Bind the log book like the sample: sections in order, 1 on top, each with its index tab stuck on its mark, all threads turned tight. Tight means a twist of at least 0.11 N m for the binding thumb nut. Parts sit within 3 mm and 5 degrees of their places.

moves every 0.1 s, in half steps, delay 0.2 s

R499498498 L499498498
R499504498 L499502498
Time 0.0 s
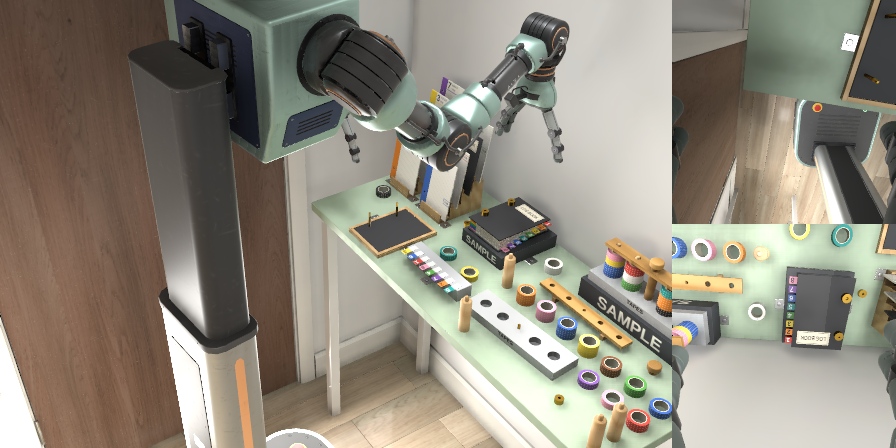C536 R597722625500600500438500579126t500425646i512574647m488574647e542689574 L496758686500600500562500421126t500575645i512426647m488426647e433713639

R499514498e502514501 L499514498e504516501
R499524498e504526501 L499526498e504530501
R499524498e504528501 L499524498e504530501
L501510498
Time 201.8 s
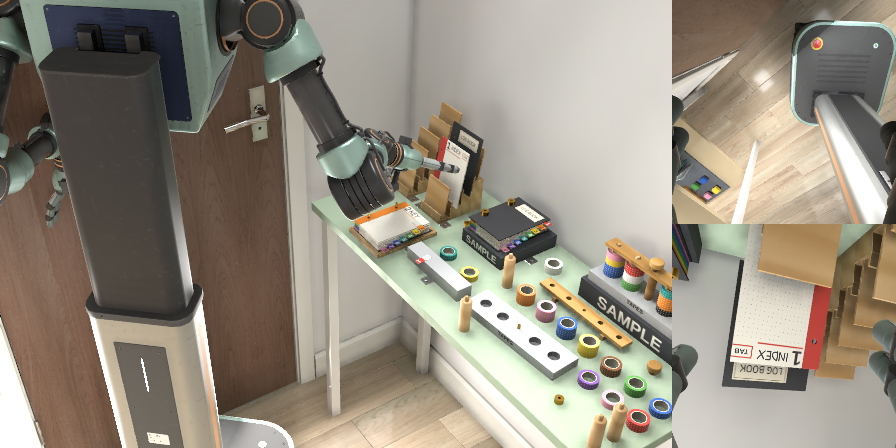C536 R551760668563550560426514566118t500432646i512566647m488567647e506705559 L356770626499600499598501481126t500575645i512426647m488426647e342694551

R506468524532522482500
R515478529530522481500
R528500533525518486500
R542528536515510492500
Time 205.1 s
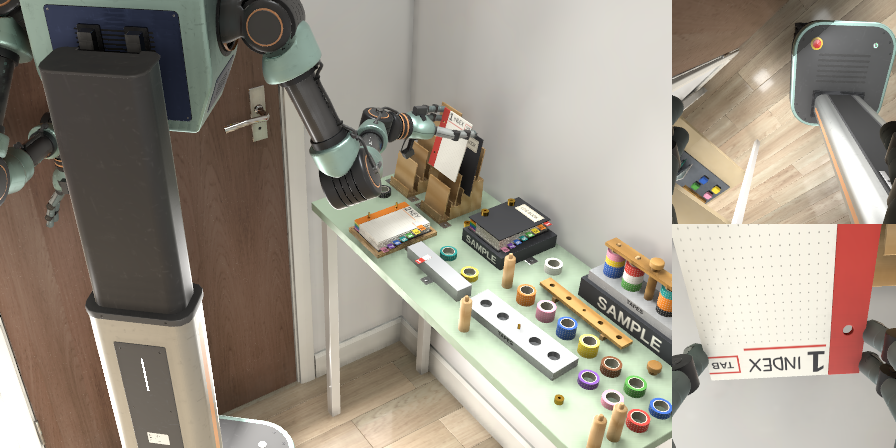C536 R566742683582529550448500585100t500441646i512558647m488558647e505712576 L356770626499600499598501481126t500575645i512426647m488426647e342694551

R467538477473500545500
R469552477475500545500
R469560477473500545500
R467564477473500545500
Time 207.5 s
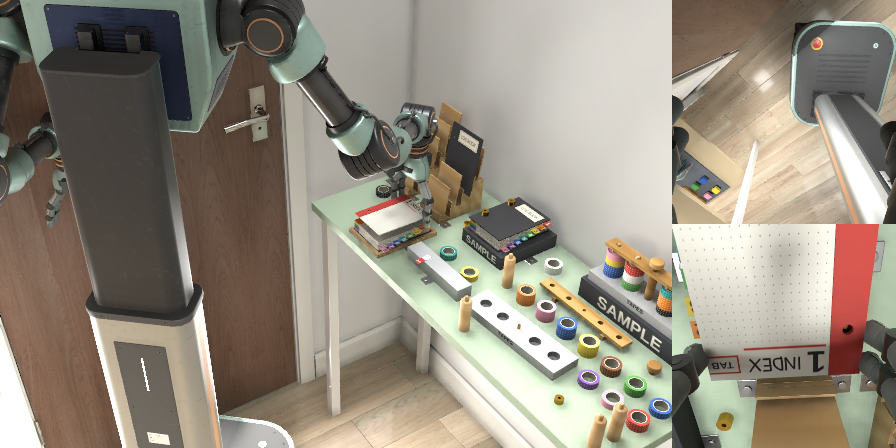C536 R542789666499600501448499586100t500441646i512558647m488558647e513708596 L356770627499600499598501481126t500575645i512426647m488426647e342694551

R496504499505500491500
hold
hold
hold
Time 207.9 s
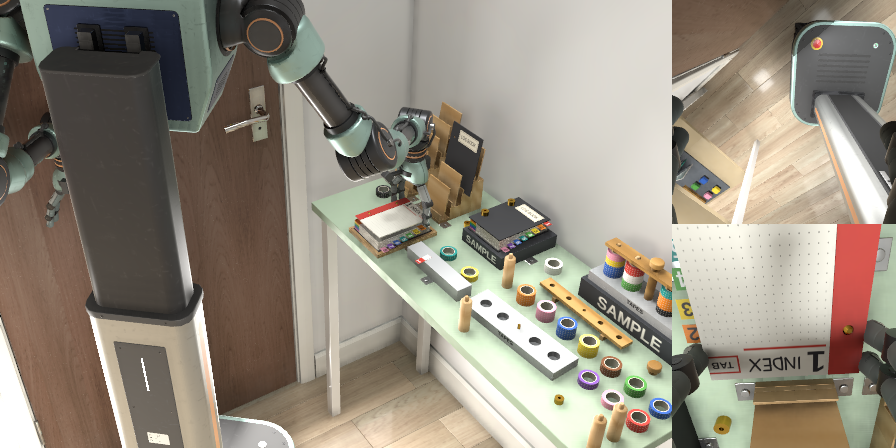C536 R542791666502600502448499585100t500441646i512558647m488558647e511709595 L356770626499600499598501481126t500575645i512426647m488426647e342694551

Rt500507501i500495501m500495501
Rt500499500i500500501m500500501
Rt500498500i500502500m500502500
Rt500497500i500502500m500502500
Rt500497500i500503500m500503500
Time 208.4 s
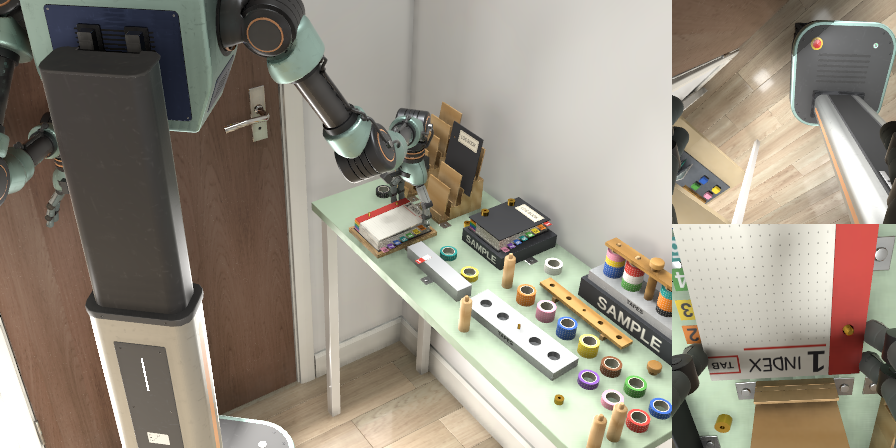C536 R542791666503600503448499586101t500440646i512559647m488559647e511709595 L356770626499600499598501481126t500575645i512426647m488426647e342694551

Rt500495500i500505500m500505500
Ri500504500
hold
Ri500501499
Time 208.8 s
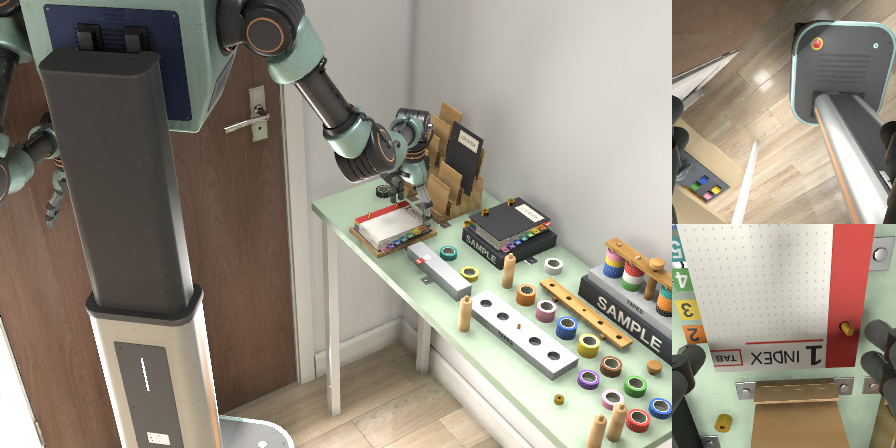C536 R542791666503600503448499586109t500436646i512562648m488562647e511709595 L356770626499600499598501481126t500575645i512426647m488426647e342694551

hold
R499492498
R499478498
R498468499
R498466499
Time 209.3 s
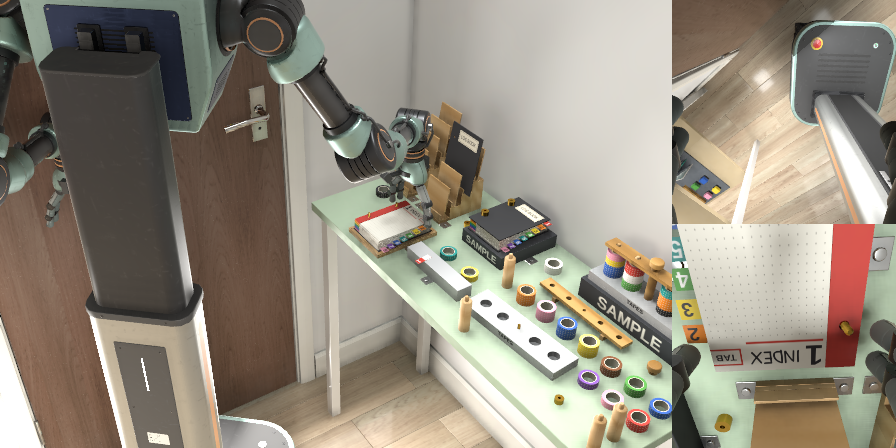C536 R542791666503600503448499586114t500433646i512565647m488565647e511709594 L356770626499600499598501481126t500575645i512426647m488426647e342694551

R501474498
hold
R498496499
hold
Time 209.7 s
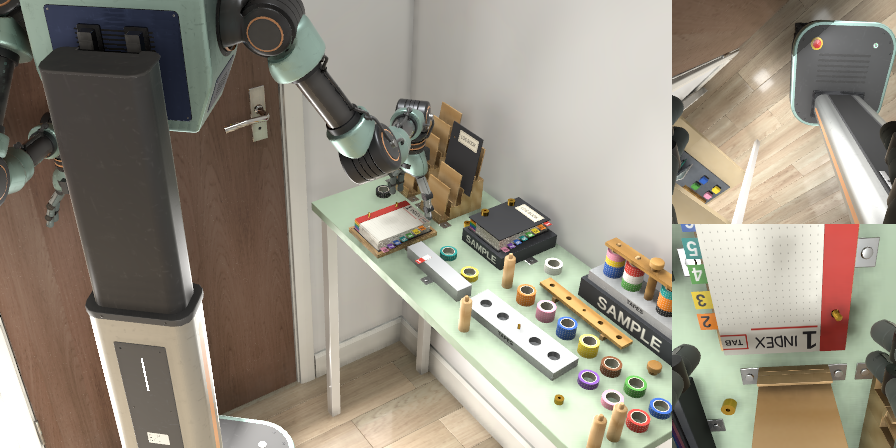C536 R542785666503600503448499586114t500433646i512565647m488565647e513708592 L356770626499600499598501481126t500575645i512426647m488426647e342694551

hold
R499498496t500509500i500492500m500493500
R500496494502502501500t500513500i500488500m500489500
R499496487502504499500i500488500
R500496484501504498500t500507500i500488500m500490500
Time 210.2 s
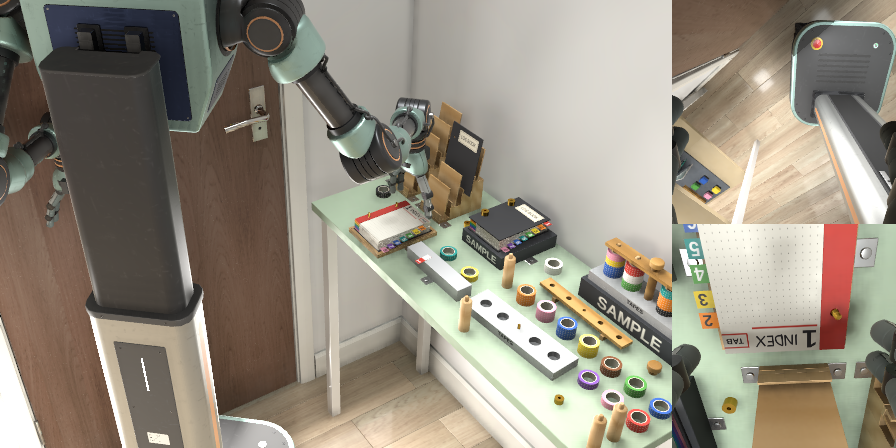C536 R542785666503600503448499586112t500435646i512564647m488564647e513708592 L356770626499600499598501481126t500575645i512426647m488426647e342694551

R499496479500504500500t500504500i500488499m500490500
R500494477500506500500t500504500i500488495m500489499
R499494473501506498500t500506500i500488490m500489495
R500494469501508498500t500508499i500487485m500489489
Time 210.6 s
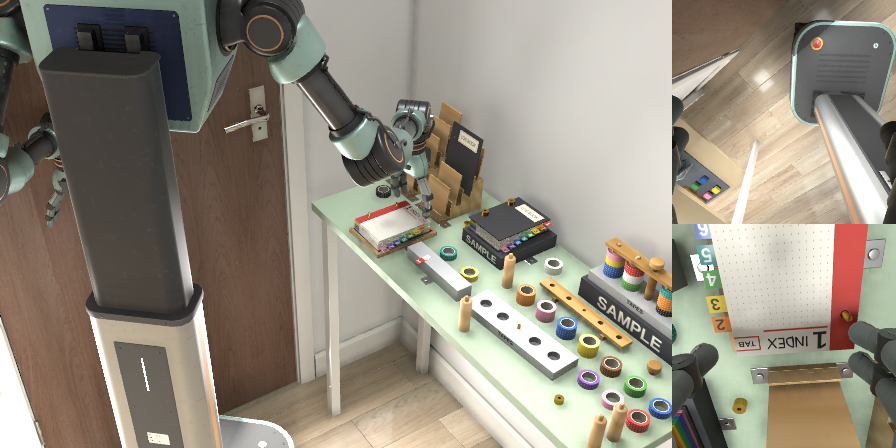C536 R542784663503600503451499587086t500447646i512549646m488551647e515707588 L356770626499600499598501481126t500575645i512426647m488426647e342694551

R501494465502508501500t500509496i500488488m500488485
R502492463502508501500t500509493i500489493m500489488
R500494463501508498500t500508490i500490498m500490493
R500494463501510498500t500512487i500488500m500490498
